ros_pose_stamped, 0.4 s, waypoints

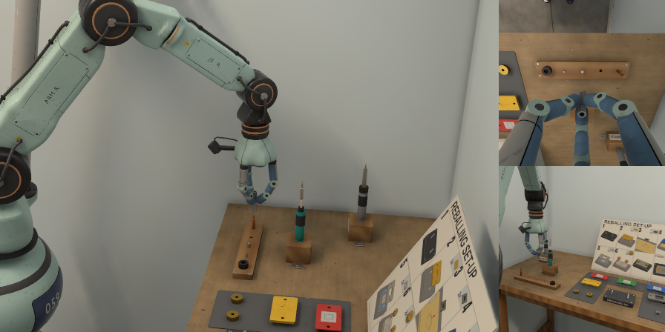R 445 220 945, 1 0 -100, 47 88 0, 6, tips 0 -10 146, 10 5 146, -10 6 146. Base. Camera 653 -1252 1696, -14 90 -41, 99 16 2
pose: {position: {x: 0.4448, y: 0.2202, z: 0.9450}, orientation: {x: 0.241, y: 0.970, z: -0.001, w: 0.004}}
gripper: {position: 0.0060}
thumb: {thumb_x: 0.0000, thumb_y: -0.0104, thumb_z: 0.1462}
index: {index_x: 0.0097, index_y: 0.0052, index_z: 0.1462}
middle: {middle_x: -0.0101, middle_y: 0.0057, middle_z: 0.1463}
base: {forward: 0.0000, left: 0.0000, turn_left: 0.000}

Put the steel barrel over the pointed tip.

pose: {position: {x: 0.5186, y: 0.2237, z: 1.0405}, orientation: {x: 0.242, y: 0.970, z: -0.002, w: 0.003}}
gripper: {position: 0.0000}
thumb: {thumb_x: 0.0000, thumb_y: -0.0067, thumb_z: 0.1444}
index: {index_x: 0.0037, index_y: 0.0032, index_z: 0.1432}
middle: {middle_x: -0.0048, middle_y: 0.0022, middle_z: 0.1433}
